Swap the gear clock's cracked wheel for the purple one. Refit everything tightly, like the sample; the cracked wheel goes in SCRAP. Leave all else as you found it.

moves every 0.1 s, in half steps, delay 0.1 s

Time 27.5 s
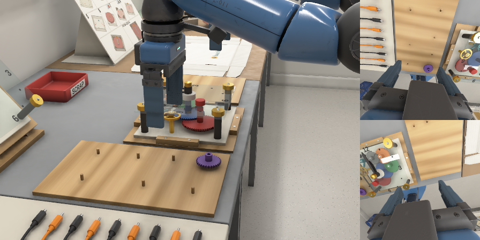C523 R520569525500600500529500596094e591535497 L489576435500600500529500596094e559534398

hold
B502498501
B507493502
B513487503
B519481505
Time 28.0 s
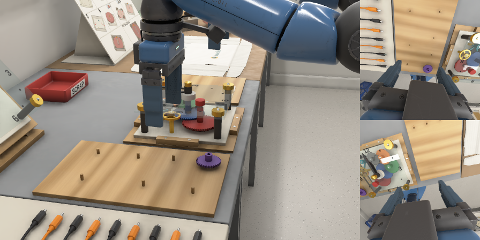C523 R519569527500600500528500596094e590535499 L489576436500600500528500596094e558534400

L496502508 B524476507
B528472508
R498502504 B531469509
B532468509
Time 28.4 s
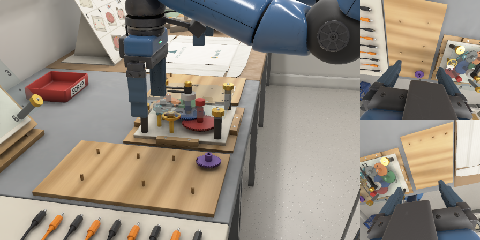C523 R509569539500600500526500597094e582535511 L481576447500600500526500596094e552534411

B531468509
B529471509
B527474508
B523477506
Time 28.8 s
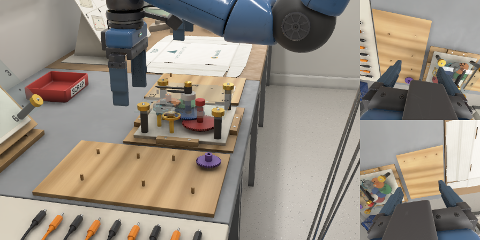C523 R496569554500600500523500597094e568535530 L470576462500600500523500597094e541534429

B517482505
B511489504
hold
hold
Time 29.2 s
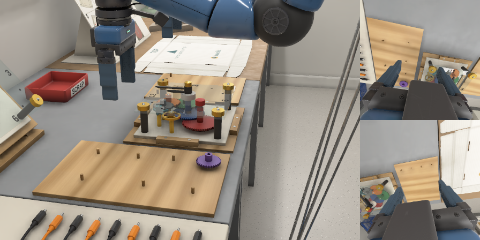C523 R490570560500600500522500598094e563535536 L466576467500600500522500598094e537534435

hold
hold
hold
hold
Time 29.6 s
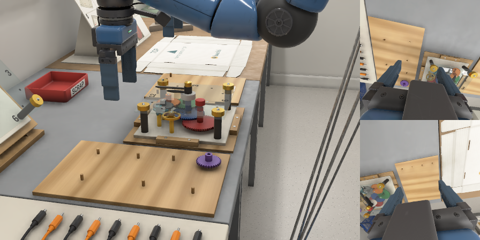C523 R491569558500600500522500598094e563535536 L467576466500600500522500598094e538534435

hold
hold
hold
hold
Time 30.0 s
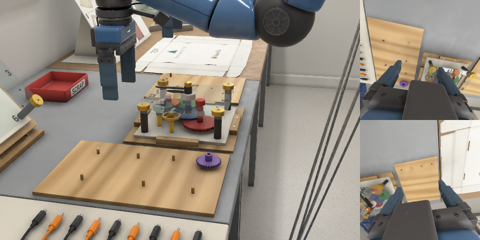C523 R491569559500600500522500598094e563535536 L466576467500600500522500597094e538534435

R504506476500500500460 L514500480
R505514455500500500460 L527502460
R509514427500500500460 L543504436
R514510403500500500460 L555504418
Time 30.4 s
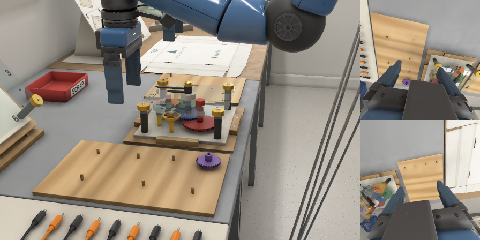C523 R492572550500600500522500598071e566537532 L471577458500600500522500597094e544537430

R517506392500500500463 L562504409
R517504389 L562504409
R517506392 L557504417
R513508394 L552504427
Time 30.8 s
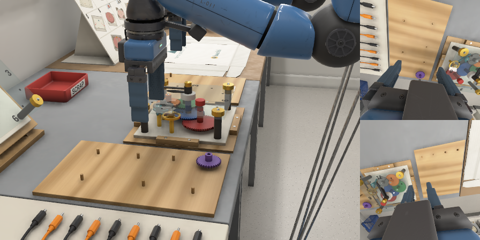C523 R495573526500600501522499598034e572538526 L485577439500600501522499597094e560540423

R513510394 L537504445
R513510394 L524504462
R512510399 L512502481
R511510409
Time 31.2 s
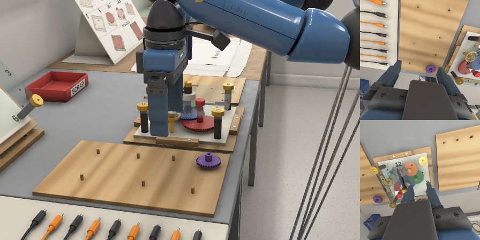C523 R498575505500600501522499598034e573538523 L491578430500600500522500598094e567540422

R508508432
R505504455
R503502477
hold
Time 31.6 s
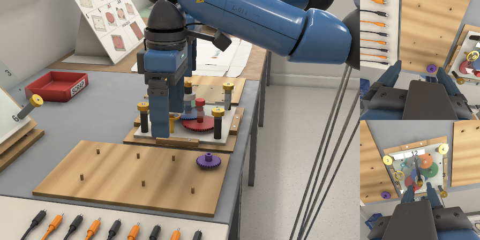C523 R500576492500600500522499598034e572538519 L491578430500600500522500597094e568540422

hold
hold
hold
R499514503
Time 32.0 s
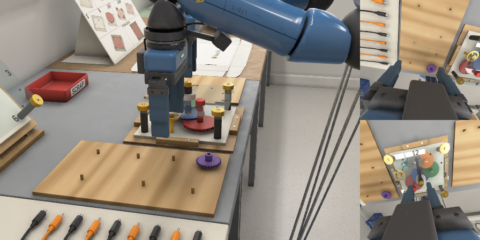C523 R500576492500600500522500598034e572538519 L491578430500600500522500597094e567540422

R500528504
R502532503
R501528502
R501516502
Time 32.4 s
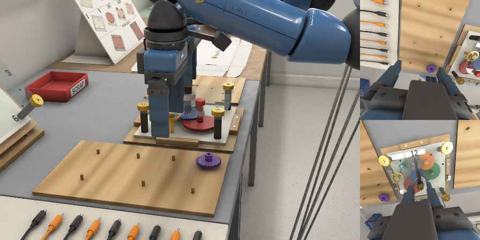C523 R500583492500600500522500598034e574538520 L491578430500600500522500597094e567540422

hold
hold
R500500500501500502466
R500500500
hold
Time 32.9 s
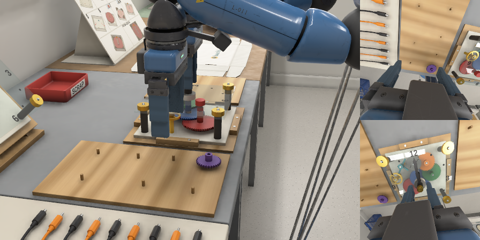C523 R500584493500600500522500598034e574538520 L491578430500600500522500597094e567540422

hold
hold
hold
hold
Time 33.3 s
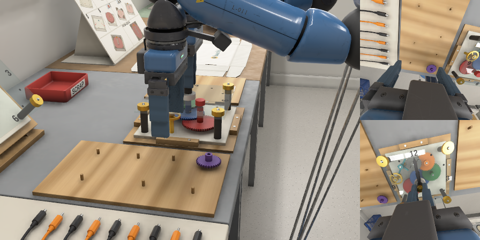C523 R500584493500600501522500598015e574538520 L491578430500600500522500597094e567540422

hold
R500494500
R500488500
R500484500
R500484500
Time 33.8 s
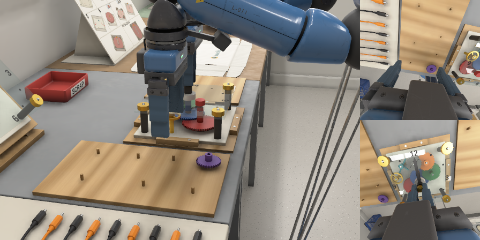C523 R500582493499600500522500598015e574538520 L491578430500600500522500597094e567540422

R500488500
hold
hold
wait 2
R507492512 L503498521500500500460
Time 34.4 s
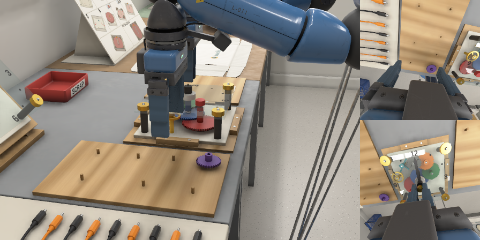C523 R500580493500600500522500598015e573538520 L491578430500600500522500597094e567540422

R516486530 L506500545500500500460
R529488555 L510500571500500500460
R539496577 L514498589
R544500588 L516498600
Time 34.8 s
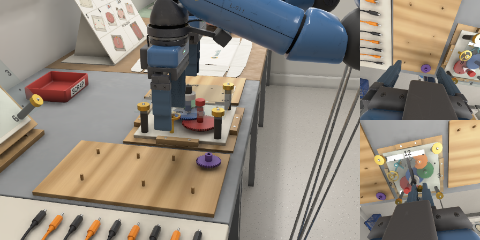C523 R503578499499600500522500598015e578539522 L492578439500600500522500598094e567540422

R546500591 L516500605503500501460
R545500590 L515500603503500501466
R544500588 L514498601
R544502588 L514500601
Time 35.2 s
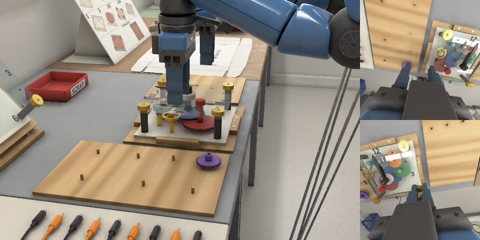C523 R513578519499600500522500598015e590540527 L495578461499600500522500598040e563540424

R543508586 L514500601
R537532573 L515498594
R527560556 L513498583
R514582531 L508500563
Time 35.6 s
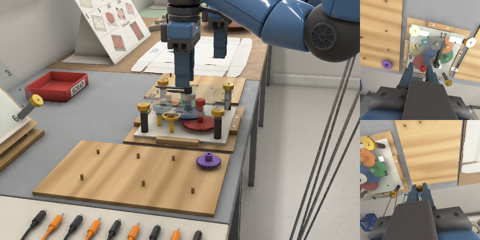C523 R523583538500600500522500597015e601540525 L499578485499600500522500598034e556539433

R504590511 L506500541
R500580500 L502498520
R499562498
R502542499
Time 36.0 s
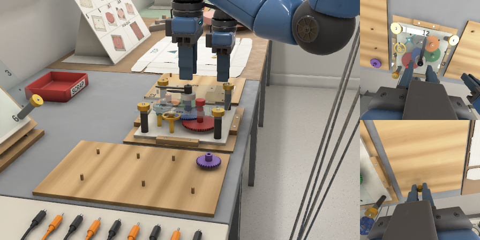C523 R524601541500600500522500598015e602540524 L500578493500600500522500598034e554538436

R502526499
R500512500
hold
R500500500
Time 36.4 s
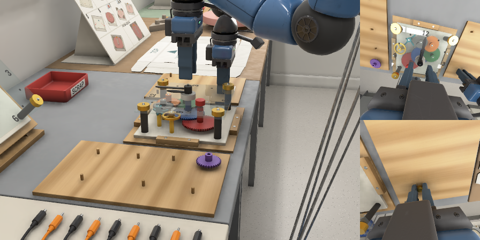C523 R524606541499600501522500598015e602540524 L500578493500600500522500598034e554538436

hold
R502500499500500500519 L500504500
L500516500
L502528499
R500500500 L502532499
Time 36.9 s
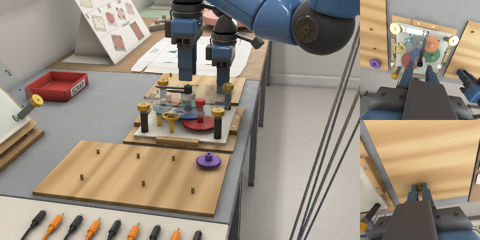C523 R524606541499600501522500598023e602540524 L500580493500600500522500598034e554538436

L501530502
L500516500
L500504500
hold
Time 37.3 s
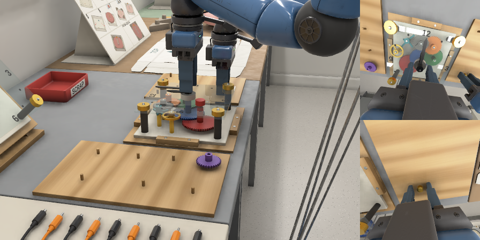C523 R524606541499600500522500598034e602540524 L500585493500600500522500598034e555538435

L500500500499500498466
hold
hold
hold
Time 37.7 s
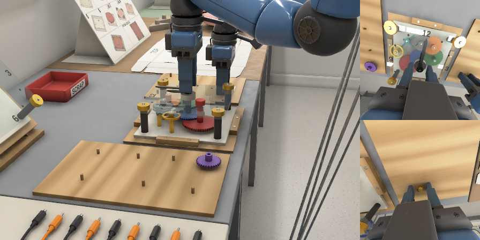C523 R524606541499600500522500598034e602540524 L500585493500600500522500598030e554538435

hold
hold
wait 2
L500492500
L500484500
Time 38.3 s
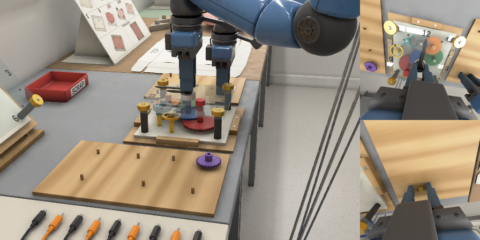C523 R524606541499600500522500598034e602540524 L500585493500600500522500598017e554538435

L500474500
L500474500
L500482500
hold
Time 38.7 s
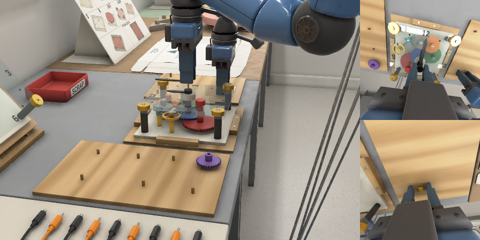C523 R524606541499600500522500598034e602540524 L500580493500600500522500598017e554538436

hold
hold
hold
R500476500 L498492485
R500452500 L494486464
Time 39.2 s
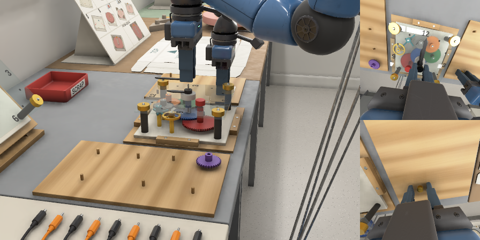C523 R524604541500600500522500598034e602540524 L500579492500600500522500598017e554538436

R500426500 L486488434
R500406496 L479496410
R490404480 L477500400
R480416459 L478500397
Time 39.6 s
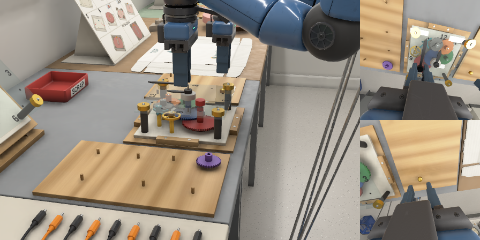C523 R523585539499600501522500597034e601540525 L496578474501600501522499598017e558540428

R467446434499500498500 L476500398
R457476416 L476500398
R451494408 L476500398
R451500403 L476506398
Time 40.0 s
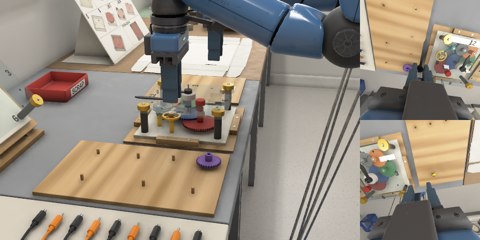C523 R515578523500600501522499597034e592540527 L491578452501600501522499598017e562540424

R452500401 L478526408
R453500402 L482552424
R455500410 L489576455
R459500420 L496592481
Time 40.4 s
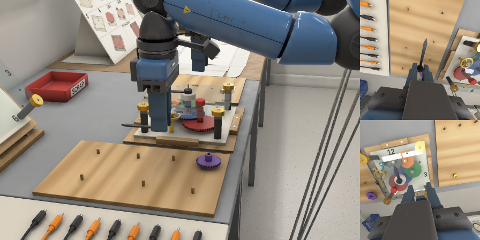C523 R506578504500600501522499597034e582540524 L487586436501600501522499598017e564540422

R468500440 L500586496
R481500460 L501570502
R490500480 L501548502
L501528502
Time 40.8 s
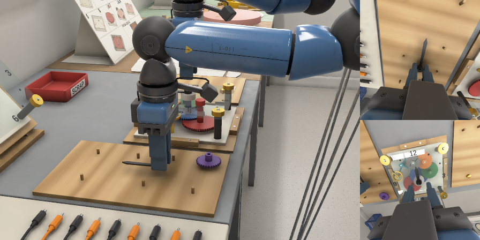C523 R500578493500600500522500597034e573538520 L487604435501600500522500598017e565540422

L500512500
hold
hold
hold
R500512500 L500502500500500500517
